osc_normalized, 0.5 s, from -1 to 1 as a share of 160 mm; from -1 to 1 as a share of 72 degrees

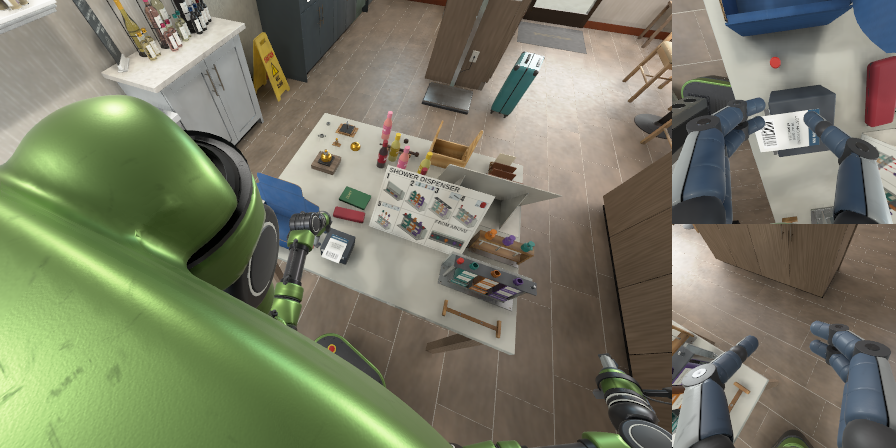R 514 -494 307, 59 -49 -65, -64 -77 0, 57, tips 0 -38 146, 12 37 146, -12 36 146. L 396 390 138, 4 7 -100, 99 9 5, 42, tips 0 31 146, 12 -28 146, -12 -29 147. Base. Camera 83 43 1008, 39 34 -86, 65 -76 0

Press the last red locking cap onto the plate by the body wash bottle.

[0.001, 0.002, 0.001, 0.000, 0.000, 0.000, 0.09, 0.000, 0.000, 0.000, 0.000, 0.000, 0.000, 0.000, 0.000, 0.000, -0.078, 0.263, -0.264, -0.047, 0.015, 0.122, 0.33, 0.000, 0.000, 0.000, 0.000, 0.000, 0.000, 0.000, 0.000, 0.000, 0.000, 0.000, 0.000]
